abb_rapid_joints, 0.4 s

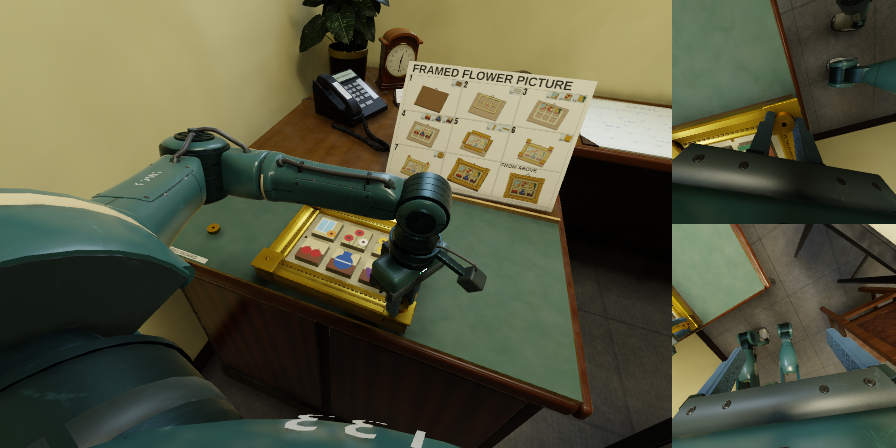R joints 116 50 -92 116 -67 98 -112, 373 -185 1047, 0 0 -100, 0 -100 0, 110. L joints 69 42 -82 113 73 -90 -36, 398 148 816, 0 0 -100, -96 27 0, 27. Torso joints 339. Base. Head 37 43. Camera 96 50 1272, 58 44 -68, 61 -80 0
T_ROB_R: MoveAbsJ [115.6,49.6,-92.4,116.4,-67.4,97.9,-112.0], vmax, fine, tool0;
T_ROB_R: g_MoveTo 110.0;
T_ROB_L: MoveAbsJ [69.1,42.3,-82.2,113.5,73.2,-90.0,-35.9], vmax, fine, tool0;
T_ROB_L: g_MoveTo 26.6;
Set_torso [338.7];
Set_base [0.0,0.0,0.0];
Set_head [37.3,43.0];

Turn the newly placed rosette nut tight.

T_ROB_R: MoveAbsJ [115.7,49.7,-92.4,116.5,-67.4,97.9,-112.0], vmax, fine, tool0;
T_ROB_L: MoveAbsJ [71.9,42.5,-85.5,113.6,74.7,-88.1,-87.5], vmax, fine, tool0;
T_ROB_L: g_MoveTo 0.0;
Set_head [37.1,43.0];
